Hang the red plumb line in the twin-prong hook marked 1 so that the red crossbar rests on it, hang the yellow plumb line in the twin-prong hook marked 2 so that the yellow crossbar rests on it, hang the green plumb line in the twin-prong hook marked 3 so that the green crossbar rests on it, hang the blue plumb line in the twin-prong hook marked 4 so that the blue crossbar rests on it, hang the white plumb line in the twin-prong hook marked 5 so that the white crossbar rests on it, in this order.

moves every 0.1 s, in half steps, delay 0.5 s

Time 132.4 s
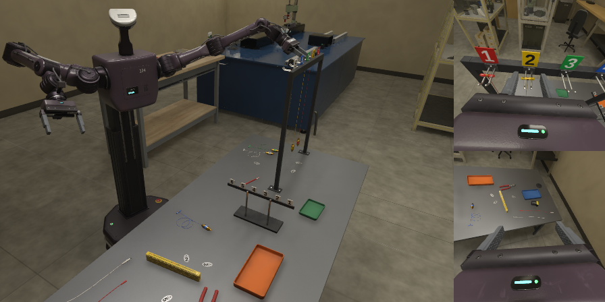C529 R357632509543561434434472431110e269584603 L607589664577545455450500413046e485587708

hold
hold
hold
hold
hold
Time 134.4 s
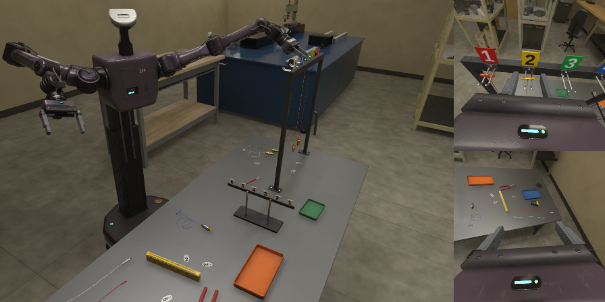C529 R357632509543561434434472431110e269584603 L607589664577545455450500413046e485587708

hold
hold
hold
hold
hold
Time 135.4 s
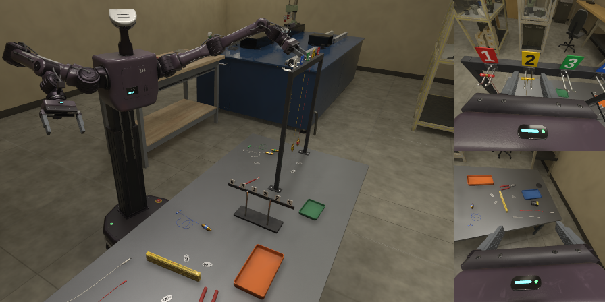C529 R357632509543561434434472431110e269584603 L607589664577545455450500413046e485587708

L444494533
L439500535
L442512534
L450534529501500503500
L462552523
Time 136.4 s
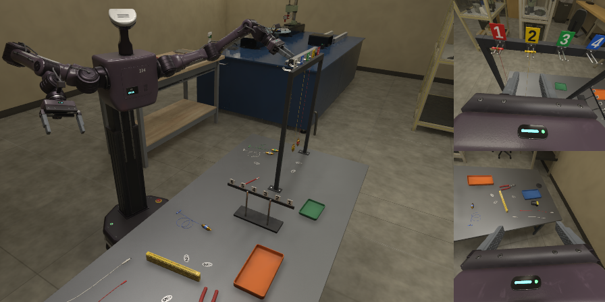C529 R357632509543561434434472431110e269584603 L588593675578545456450500413043e480600734

L486598511501496503500
L486598511501496503500
L486600511501496503500
Re502498496 L489598510501496503500e483520514
L489598510501496503500
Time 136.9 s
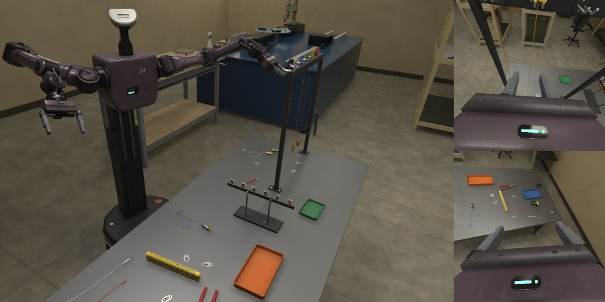C529 R357632509543562434434472431110e269584603 L584621679578548459454500411043e472614747

L487596510501498503500
L483600514501498503500
L479594517501496503500
L473588521501496503500e488510508
L462582527501496503500e478514516
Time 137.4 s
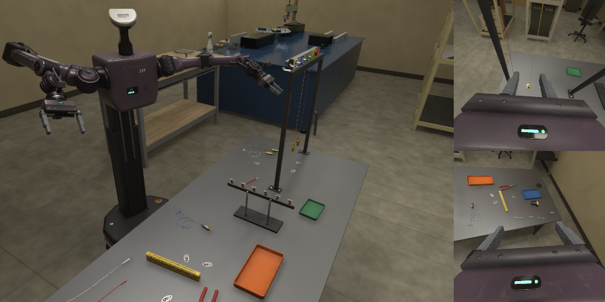C529 R357632509543561434434472431110e269584603 L581646682578550463457500410043e467618752

L452572531501496503500e472512520
L442570538503494503500e463512525
L438564543501494503500e456516527
L433562545501496503500
L432562547503496503500
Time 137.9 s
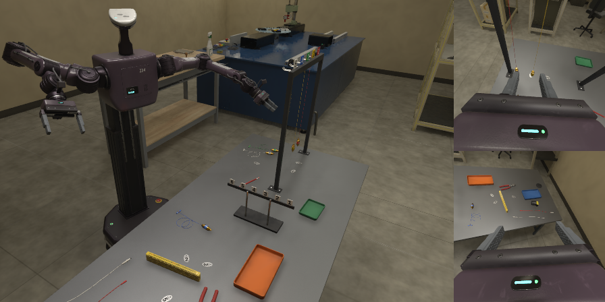C529 R357632509543561434434472431110e269583603 L575674687578553466460500408043e462621756

L433562545500494504500
L435562544500494504500e457508518
L435562544501496503500e461506516
L436564542501496503500e467506512
L446566540501496503500e480506506
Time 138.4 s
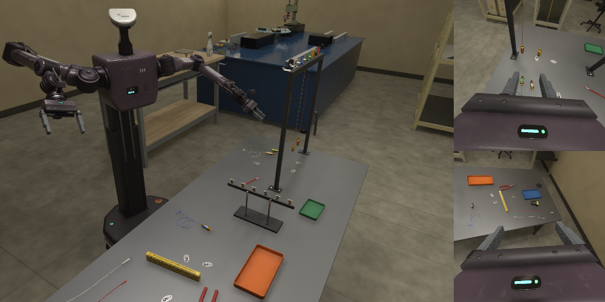C529 R357632509543561434434472431110e269583603 L560691697578555471464500407043e452624762

L459564530501496503500e503500499
L480558522e558466482
L495554511e609442456
L503558499501500503500e622458435
L511560494e609486425
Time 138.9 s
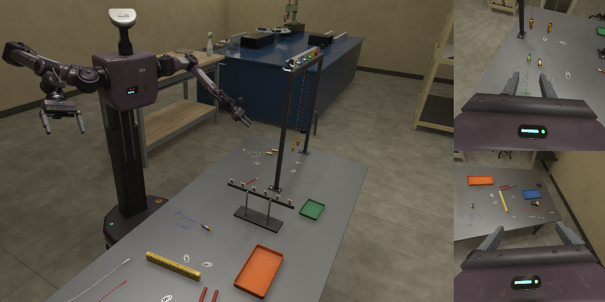C529 R357632509543561434433472431110e269583603 L543709709577559475469500405043e441625766

L515554491
L511540494
L508526497
L503514499
L500504500
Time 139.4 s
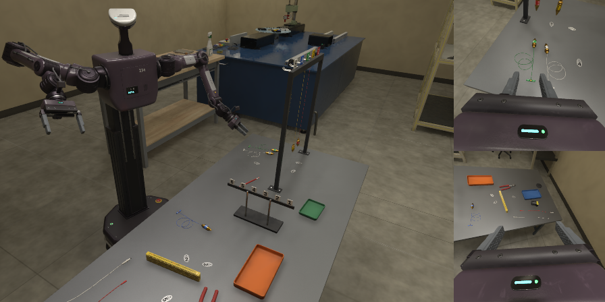C529 R357632509543561434434472431110e269584603 L540727712576560476470500405043e465617754

hold
hold
hold
hold
L500498500
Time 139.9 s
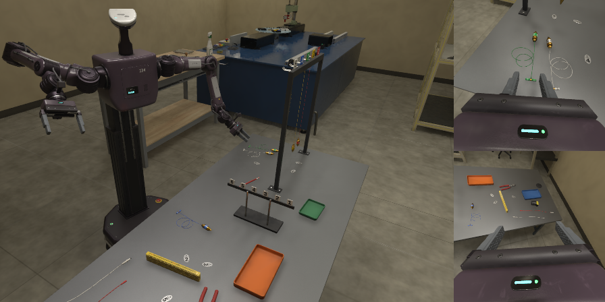C529 R357632509543561434434472431110e269584603 L542734711576560476471500404043e473620745

hold
L500498500
hold
hold
hold
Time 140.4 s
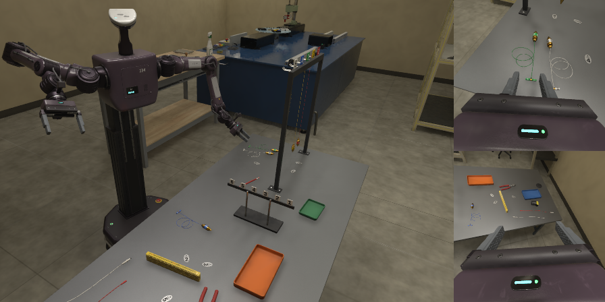C529 R357632509543561434434472431110e269584603 L543734711576560477471500404043e474620745

hold
hold
L498500499
L501506498
L503512497498502499500e506512487
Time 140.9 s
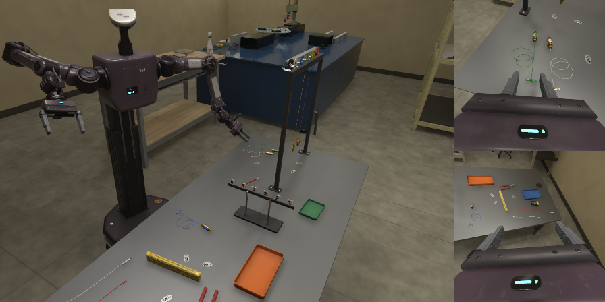C529 R357632509543561434434472431110e269584603 L543734711576560477471500404043e474620745

L507518494498504499500e509520484
L508526492500506500500e511522481
L509524489
L506522492500504500500
L504516495
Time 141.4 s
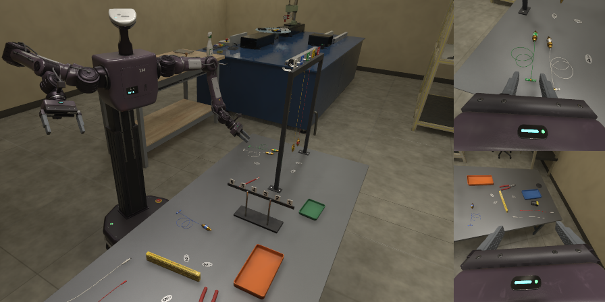C529 R357632509543561434434472431110e269584603 L543735710576560476470500405043e474621744

L503512499
L501508498
L501506498e498508499
L500504500e497506501
L499502502e497506503
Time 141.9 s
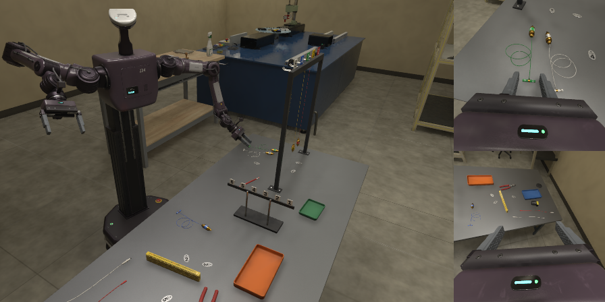C529 R357632509543562434434472431110e269584603 L546742708575560473466500406043e477627739

L500502500
hold
hold
L500502500500500500479
hold
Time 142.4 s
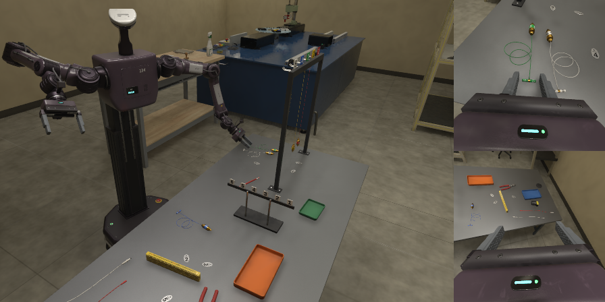C529 R357632509543561434434472431110e269584603 L547744708575560473466500406043e478629737

hold
hold
hold
hold
hold
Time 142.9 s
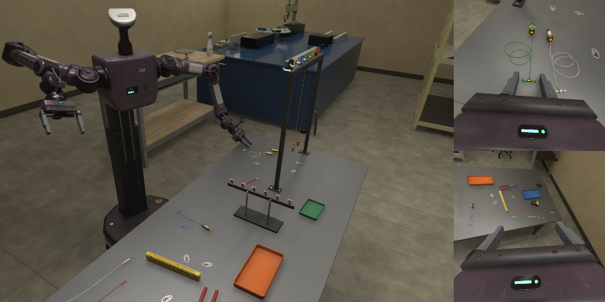C529 R357632509543561434434472431110e269583603 L547744708576560473466500406043e477630737

hold
hold
L498502499499502502490
hold
hold
